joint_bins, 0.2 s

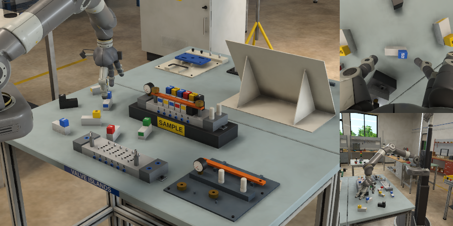R joints -22 64 34 68 -54 68 -15, 584 447 86, 0 0 -100, 57 82 0, 100, tips 0 -63 176, 30 125 157, 0 60 178, -30 125 157. Torso joints 880. Base. Camera -142 -1549 938, 41 81 -42, 89 -46 -2

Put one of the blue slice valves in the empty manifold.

126 134 126 129 128 120 133 137 128 136 127 128 128 128 128 118 128 128 128 128 128 128 128 128
